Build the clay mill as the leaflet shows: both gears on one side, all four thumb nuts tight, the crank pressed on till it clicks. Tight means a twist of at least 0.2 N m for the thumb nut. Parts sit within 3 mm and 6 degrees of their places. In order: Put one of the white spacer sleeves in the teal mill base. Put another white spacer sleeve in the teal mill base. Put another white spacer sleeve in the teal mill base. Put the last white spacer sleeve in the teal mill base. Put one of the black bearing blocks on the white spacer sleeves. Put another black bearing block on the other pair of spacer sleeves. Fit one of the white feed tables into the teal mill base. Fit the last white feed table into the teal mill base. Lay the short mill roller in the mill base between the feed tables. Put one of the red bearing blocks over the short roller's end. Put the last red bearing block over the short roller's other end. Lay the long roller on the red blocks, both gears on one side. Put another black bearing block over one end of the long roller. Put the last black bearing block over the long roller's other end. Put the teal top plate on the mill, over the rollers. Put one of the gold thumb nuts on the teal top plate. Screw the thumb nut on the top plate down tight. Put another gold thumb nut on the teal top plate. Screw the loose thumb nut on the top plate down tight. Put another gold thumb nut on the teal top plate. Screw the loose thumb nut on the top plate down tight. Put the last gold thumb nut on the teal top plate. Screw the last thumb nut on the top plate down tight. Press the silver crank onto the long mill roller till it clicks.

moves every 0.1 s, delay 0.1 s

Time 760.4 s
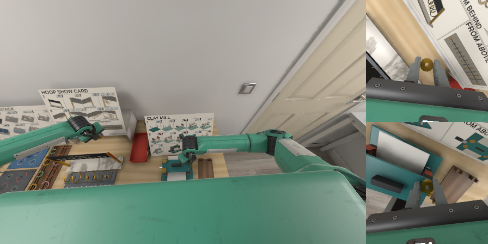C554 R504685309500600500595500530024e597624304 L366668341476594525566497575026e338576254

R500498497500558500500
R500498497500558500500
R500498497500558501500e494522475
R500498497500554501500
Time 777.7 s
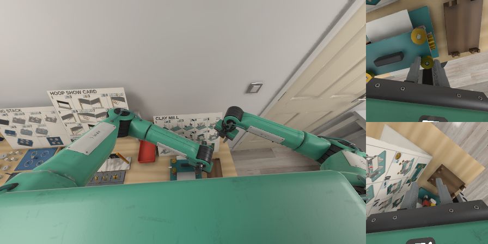C554 R552665335500600500574500433037e632606287 L516682297500600500575500434026e433599324

L502502499501558499500e517472511
L502502499501558500500
L502502498501557499500
L502502498501557499500
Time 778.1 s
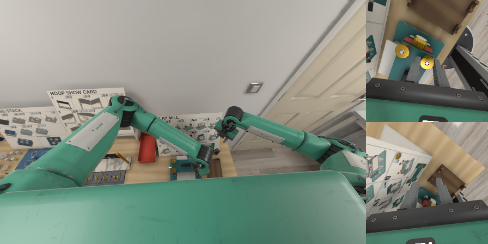C554 R552665335500600500574500433037e632606287 L516683298499600500512501401026e440588328

L502502498501557499500
L502502497501558500500e510490502
L502502497501558500500e505496501
L502502497500557499500e501500500
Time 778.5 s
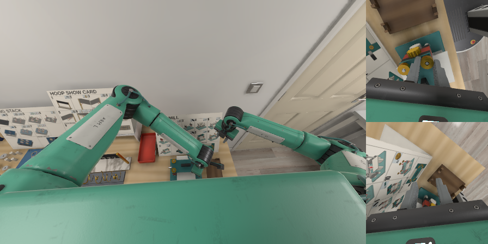C554 R552665335500600500574500433037e631606287 L516682298499600501435500424026e444581329

L502502496500557499500e498504499
L501502496500557499500e500502499
L501502496500557499500e498504499
L501502496500558500500e502500500
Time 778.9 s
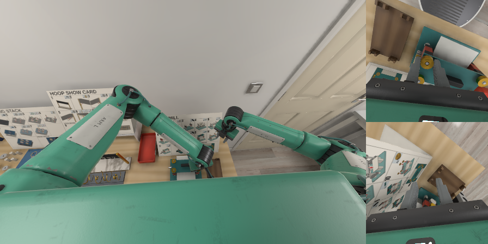C554 R552665335500600500574500433037e631606287 L516683298500600501400500506026e444581329

L501501496500558500500e500502500
L500501496500557500500e500501500
L500501496500553500500e498504499
L500501496500534500500e499504499
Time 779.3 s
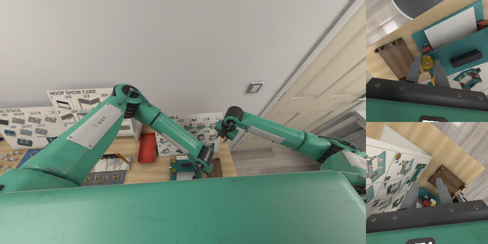C554 R552665335500600500574500433037e631606287 L517682298500600501429499571026e444581329

L500501497500514500500
hold
hold
L499501497500500500514
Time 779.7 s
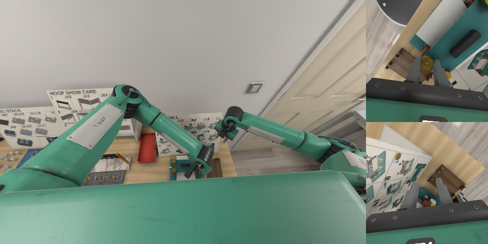C554 R552665335500600500574500433037e631606287 L517682298500600501445499584026e444581329

L499501497500500500510
L499501498
hold
L499500499500496500500
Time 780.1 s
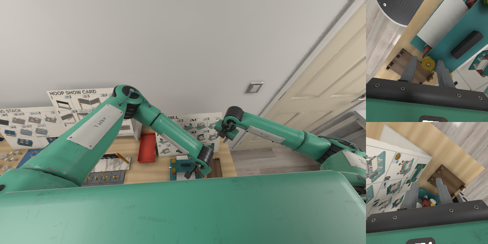C554 R551665335500600500574500433037e631606287 L516683297500600501445499584036e443582329

R499499499 L499499499500476500500
L499499500500454500500
L499499499500443499500
L499500499500441499500
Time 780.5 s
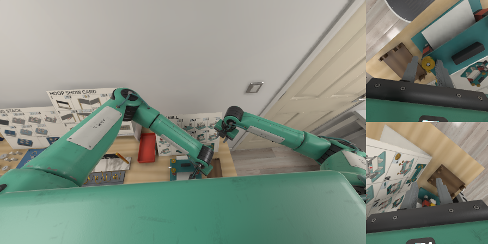C554 R552665335500600500574500433037e631606287 L516683298500600501409500542036e439588328

L499500499500441500500
L499500500499442500500
L499499499499442500500
L499499499500441500500
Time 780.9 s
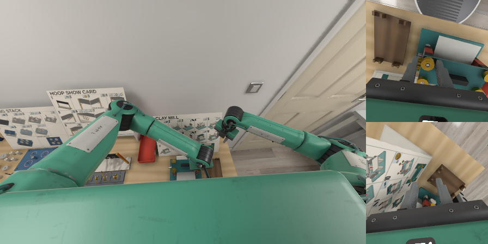C554 R552665335500600500574500433037e631606287 L516683298500600500405500469036e433600323

L499500499500441500500
L499500499500442499500
L499500499500441500500
L499499499500441500500e491531478
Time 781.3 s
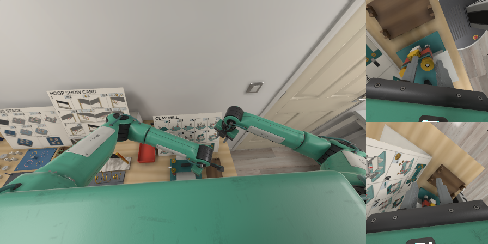C554 R552665335500600500574500433037e631606287 L516683298500600500462500408036e428612316

L500499499500441500500
L499500499500441500500
L499500500500442500500
L499500500500442500500
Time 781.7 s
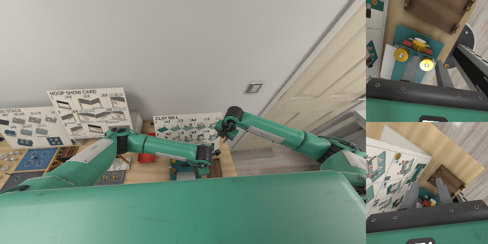C554 R552665335500600500574500433037e631606287 L517683298500600500546500411036e425625306

L499499499500441500500
L499499499500441500500
L499500499500441500500e502515483
L500500499500445500464e501503496
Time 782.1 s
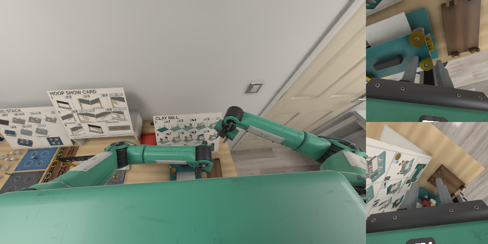C554 R552665335500600500574500433037e631606287 L517683298500600500597500477036e424635296

L500499500501466500500
hold
L501499499500498500500
L501499499500504500500
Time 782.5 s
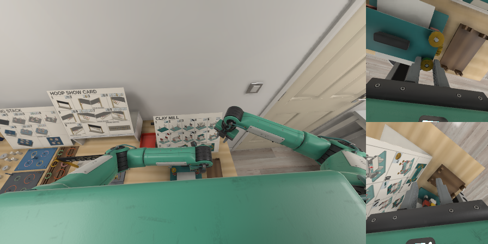C554 R552665335500600500574500433037e631606287 L516683298500600501598500519024e425635295

L502499499501525500500
L502499499501547499500
L501499498500558500500
L501499498501560500500
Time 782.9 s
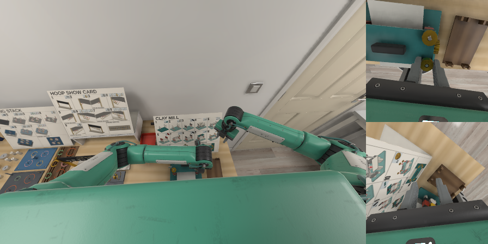C554 R552665335500600500574500433037e631606287 L517683298500600501594501465024e425628304

L501499498501560500500
L500499499501560500500
L500499499501560500500
L500499499501560500500
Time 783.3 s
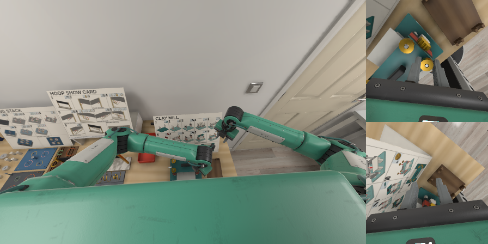C554 R552665335500600500574500433037e631606287 L517683298500600500544501410024e427615314

L499499499501560500500
L499499500501560500500
L499499500501561500500
L499499501501561499500
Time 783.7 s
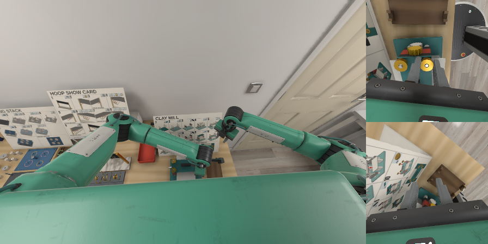C554 R552665335500600500574500433037e631606287 L517683298500600500451500413024e432603322

L500499501501560499500
L500499501501560499500
L500499502502560499500
L500499502502560499500
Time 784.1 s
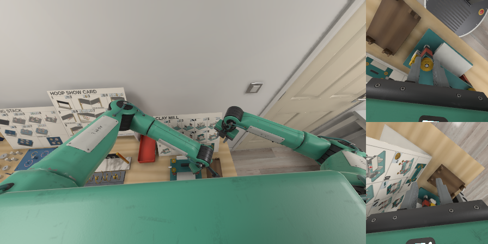C554 R552665335500600500574500433037e631606287 L517683298500600500404499470024e438591327

L501499502502560499500
L501499502502560499500
L502498502501560499500e509486503
L502498502501556499500e505491502
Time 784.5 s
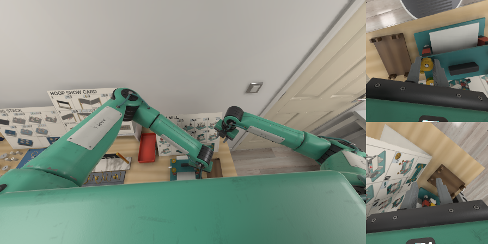C554 R552665335500600500574500433037e631606287 L516683298499600500415499553024e444582330

L502498502501536499500
L503498501501515499500
hold
L503498501
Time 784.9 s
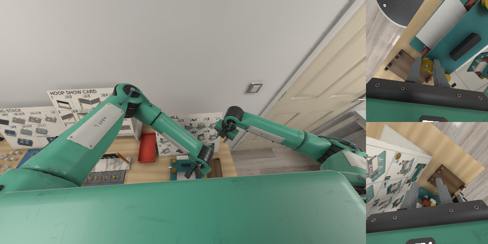C554 R552665335500600500574500433037e631606287 L516683298499600500445499583024e445580330

L503498501501500499515
L503498501501500499512
hold
hold
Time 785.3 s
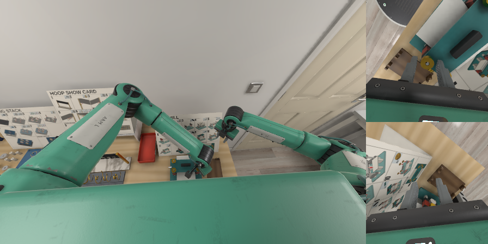C554 R552665335500600500574500433037e631606287 L517683298499600500445499583036e445580330

L498500499500497499500
L498500499500477499500
L498499498500455500500
L498499499500444500500
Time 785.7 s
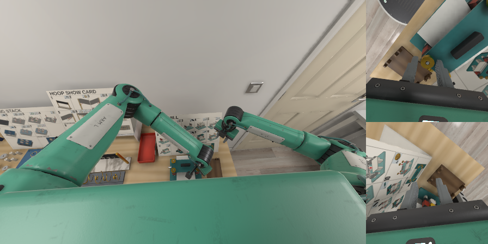C554 R552665335500600500574500433037e631606287 L517683298500600501421500561036e442584329

L500499499500442500500
L500500499500441500500
L499500499500441499500
L499499499500442499500
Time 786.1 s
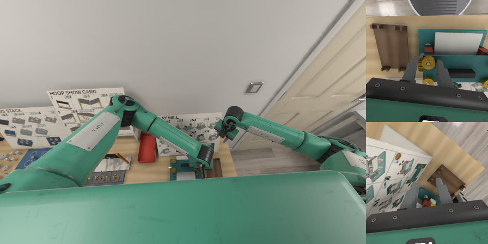C554 R552665335500600500574500433037e631606287 L517683298500600501402500480036e435595325

L499499499499442500500
L499500499499442500500
L499500499500442500500
L499499498500442500500
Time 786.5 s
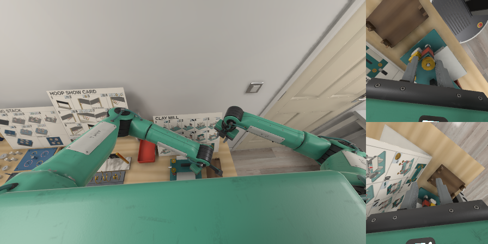C554 R552665335500600500574500433037e631606287 L517683298500600500451500413036e430607320

L499499499500442500500
L499500499501442499500
L499500499501441500500
L499499499500441500500e494531474
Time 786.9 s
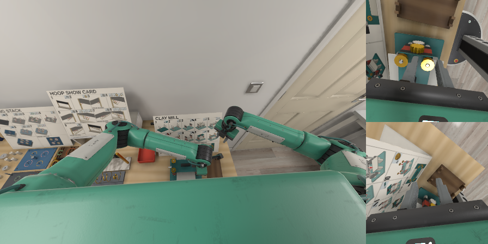C554 R552665335500600500574500433037e631606287 L517683298500600501523501403036e426619311

L500499499500442500500
L499500499500442500500
L499500499500442500500
L499500499500442500500e500521476
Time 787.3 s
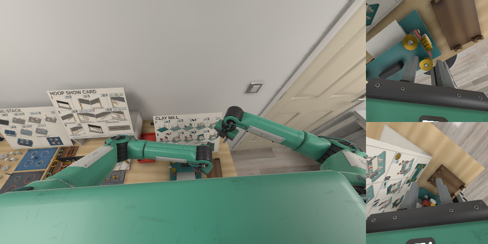C554 R552665335500600500574500433037e631606287 L517683298500600500589500454036e424632299

L499499499500442500500e501512486
L499499500500442500500e500504495
L500499500500446500464e500500500
L500499499500465500500
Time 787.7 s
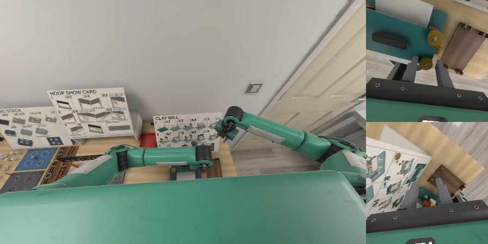C554 R552665335500600500574500433037e631606287 L517683298500600500589500545034e424635295

hold
L502499499
L502499499501504499500
L502499499501524499500
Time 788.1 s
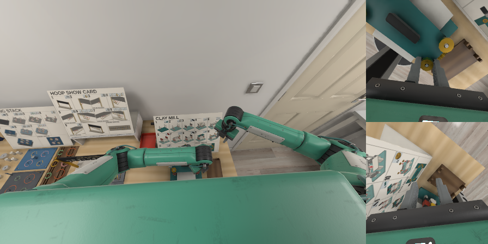C554 R552665335500600500574500433037e632606287 L516683298499600500584501555024e425635295

L502499499501546499500e500476528
L502499499501558499500
L502499498501560499500
L501499498501560499500
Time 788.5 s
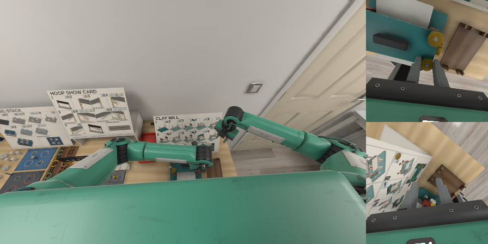C554 R552665335500600500574500433037e631606287 L517683298499600501600501494024e425624306

L501499498501560499500
L501499498501560500500
L500499498501559500500
L500499499501559500500
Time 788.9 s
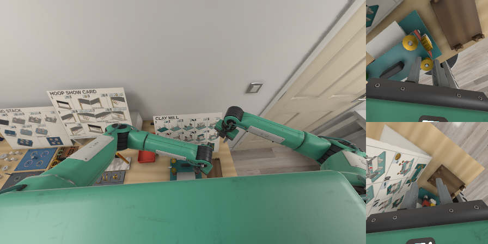C554 R552665335500600500574500433037e631606287 L517683298500600501560501420024e428612316

L500499499501559500500
L499499499501559500500
L499499500501559500500
L499499500501559500500
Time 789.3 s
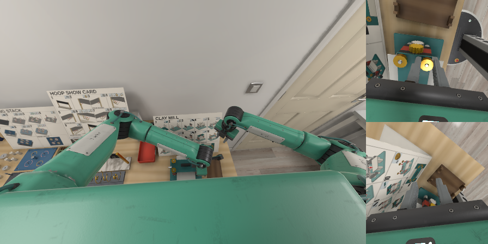C554 R552665335500600500574500433037e631606287 L517683298500600500478500402024e433600323

L499499501501559500500
L499499501501559500500
L500499501501558499500
L500499502501558499500
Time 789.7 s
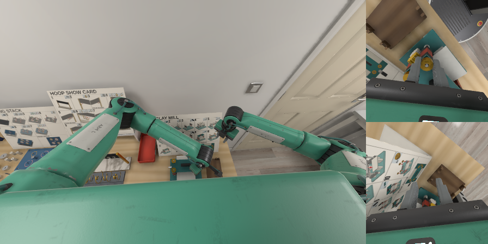C554 R552665335500600500574500433037e631606287 L517683298500600500412499452024e439589328

L500499502502559499500
L501498502502559499500e511482504
L501498502502559499500e507489502
L502498502501558499500e501499500
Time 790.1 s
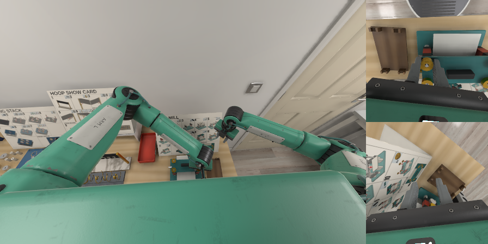C554 R552665335500600500574500433037e631606287 L516683298499600500406499535024e444582330

L502498502501555499500
L502498501501535499500
L503498501501514499500
hold
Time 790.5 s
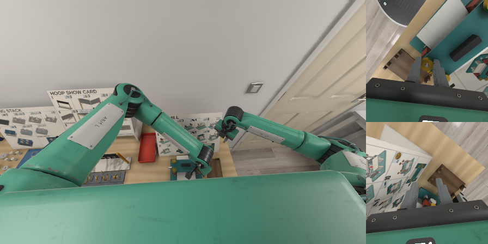C554 R552665335500600500574500433037e631606287 L516683298499600500445499583024e446579330

hold
L503498501501500499515
L503498501501499499512
hold
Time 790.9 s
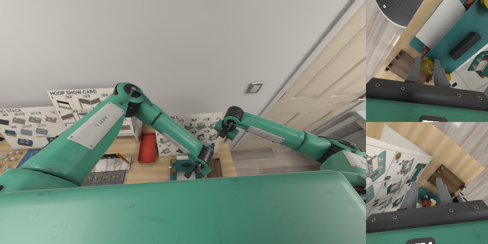C554 R552665335500600500574500433037e631606287 L517683298499600500446499584038e446579330

hold
L498499499500496499500
L498499499500477499500e489513498
L499499499500455500500
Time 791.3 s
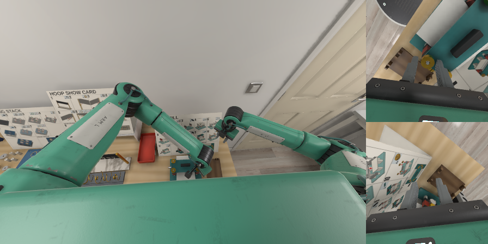C554 R551665335500600500574500433037e631606287 L517683298500600501440500580036e443581329

L499500498500444500500
L499500499500442500500
L499500499500442499500
L499499499500441499500
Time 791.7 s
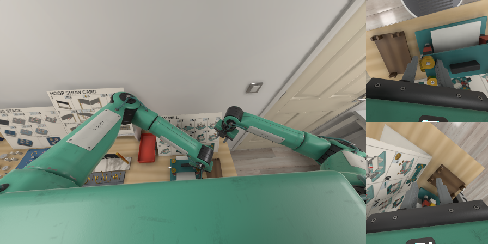C554 R552665335500600500574500433037e631606287 L517683298500600501401500513036e437592326

L499499499500441500500
L499500499499442500500
L499500499500442499500
L499500499500442499500
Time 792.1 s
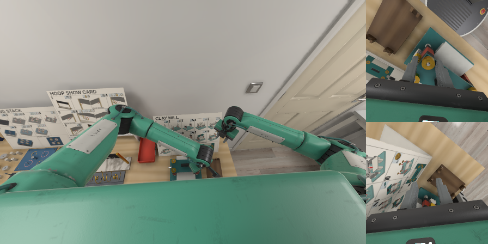C554 R552665335500600500574500433037e631606287 L517683298500600501433500425036e431604321

L499499498500442500500
L499499499500442500500
L500499499500442500500
L499500499500442499500
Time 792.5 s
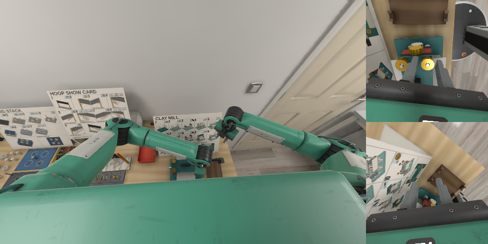C554 R552665335500600500574500433037e631606287 L517683298500600500512500401036e427616313

L499500499500441499500
L499499499500441500500
L499499499500442500500
L499500499500442500500
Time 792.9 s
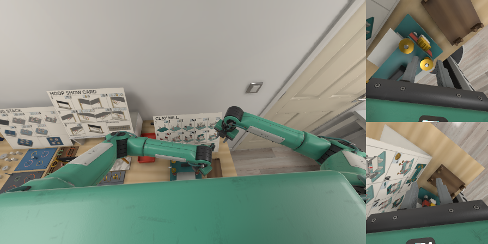C554 R552665335500600500574500433037e631606287 L517683298500600500577500436036e424628303

L499500499500442500500e501523475
L499500499500442500500e502513485
L500499499500442500500e501505495
L500499500500446500464e501500500
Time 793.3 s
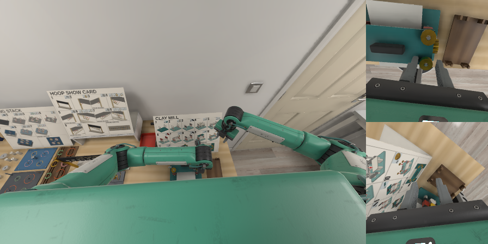C554 R552665335500600500574500433037e631606287 L517683298500600501596500527036e424635296

L499499500500466500500
L502499500500487499500e501499501
hold
L502499499500504499500
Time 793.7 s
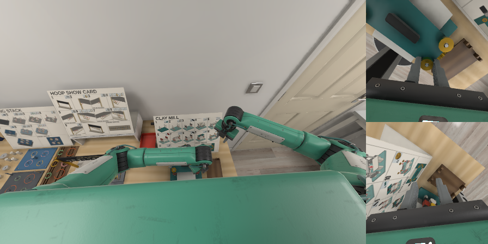C554 R552665335500600500574500433037e632606287 L516683298499600501583500555024e425635296

L502499499500524499500
L502499499501546499500
L502499499501558500500
L502499499501560500500
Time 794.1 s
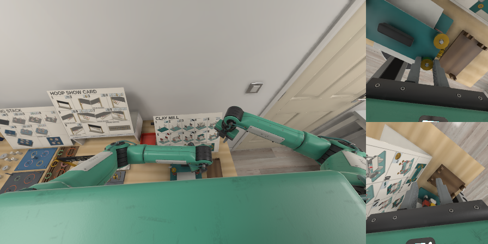C554 R552665335500600500574500433037e631606287 L517683298500600501599500515024e425627304

L501499499501560499500
L501499499501560499500
L501499499501560500500
L500499499501560500500
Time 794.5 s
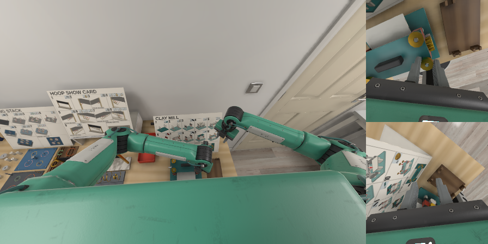C554 R552665335500600500574500433037e631606287 L517683298500600501576501435024e427615314

L500499499501560500500
L500499499501560500500
L500499499501560500500
L500499500501559499500
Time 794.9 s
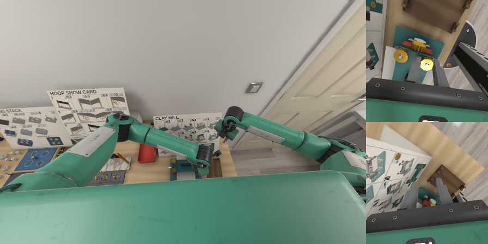C554 R552665335500600500574500433037e631606287 L517683298500600500501500400024e432603322

L499499500501560499500
L500499500501560500500
L500499501501560500500
L500499501501560499500
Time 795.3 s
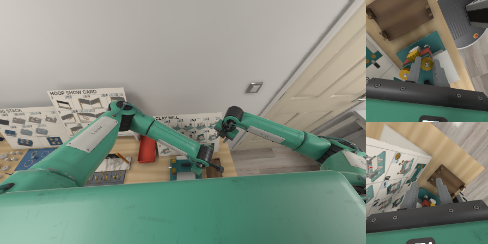C554 R552665335500600500574500433037e631606287 L517683298500600500418500443024e438592327

L500499501501560499500
L500499501502559499500e519471507
L501499502502559499500e511482504
L501499502501560499500e506490502
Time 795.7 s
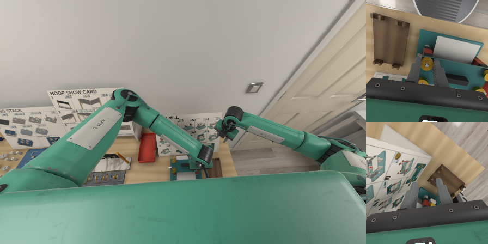C554 R552665335500600500574500433037e631606287 L516683298499600500403499524024e444582329

L501498502501560499500e500499500
L502498501501556499500
L502498501501536499500
hold
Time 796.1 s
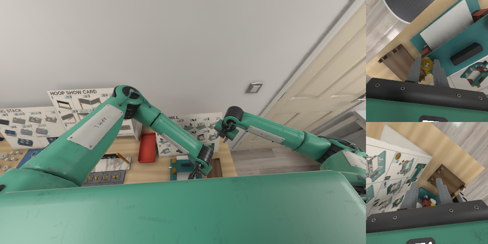C554 R552665335500600500574500433037e632606287 L516683298499600500443499582024e446580330

hold
hold
L502498501501501499514
L503498501501501499512
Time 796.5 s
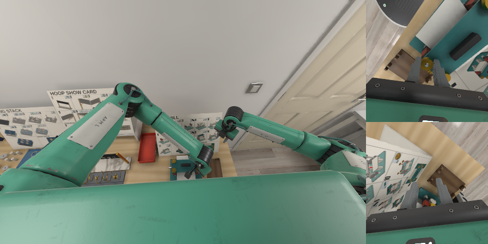C554 R552665335500600500574500433037e631606287 L516683298499600500444499583026e446579330

hold
hold
L497500498500497499500
L498500499500479500500
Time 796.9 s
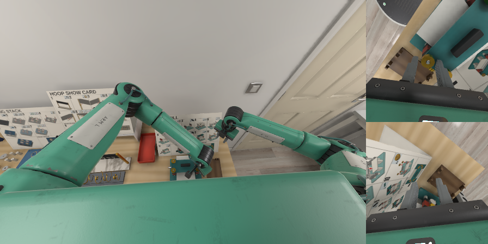C554 R551665335500600500574500433037e631606287 L517683298500600501445499583036e445580330

L499499499500459500500e486521496
L499499499500449500500
L499500499500447499500
L499500499500446499500
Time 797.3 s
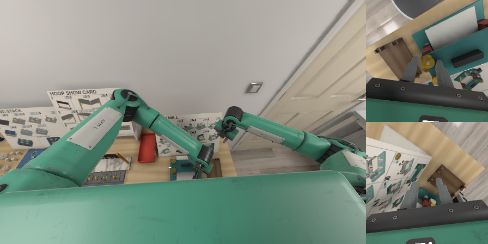C554 R552665335500600500574500433037e631606287 L517683298500600501408499538036e439589328

L499499499499446500500
L499499499499447500500
L499500499500450500464
L499500499501468500500
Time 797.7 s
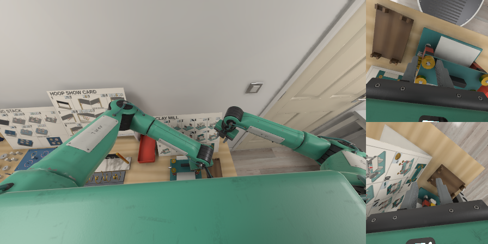C554 R552665335500600500574500433037e631606287 L516683298499600500411499454029e433599324

hold
hold
L502499499500504499500
L502499499500522499500
